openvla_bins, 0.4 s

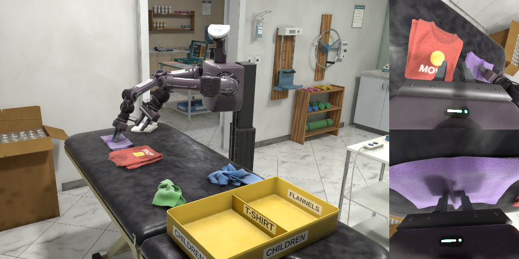R -480 61 2113, -38 92 9, 48 28 -83, 30. L -291 -16 1866, -58 78 23, -63 -61 48, 34. Base. Camera 1576, 2 -95 -31

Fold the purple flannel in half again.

128 128 128 127 128 129 51 128 128 128 128 128 128 80 128 128 128
